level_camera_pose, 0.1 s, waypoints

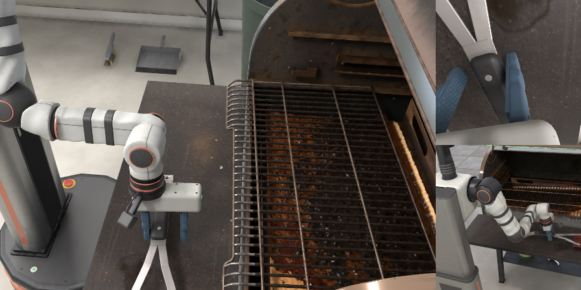R -109 768 549, 0 98 -17, -100 0 -1, 62. Camera 805, 3 69 73, 100 -4 0
R473692387500598483400500499062

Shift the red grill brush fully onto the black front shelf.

hold
